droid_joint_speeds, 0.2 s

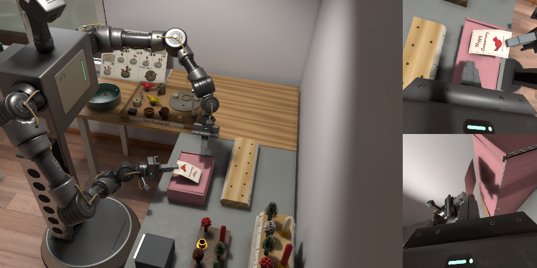R joints 38 23 -103 100 63 -28 -56, 535 -30 126, 90 43 -9, -10 0 -99, 0. L joints 93 16 -127 71 -22 28 -109, 633 61 153, 1 -57 -82, -100 -2 0, 0. Torso joints 820. Base. Camera 845 -1036 1229, -15 74 -66, 98 22 2

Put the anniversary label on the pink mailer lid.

[-0.01, -0.23, 0.08, -0.19, -0.06, -0.06, -0.02, 1.00, 0.00, 0.00, 0.00, 0.00, 0.00, 0.00, 0.00, 1.00, 0.000, 0.000, 0.000, 0.00]
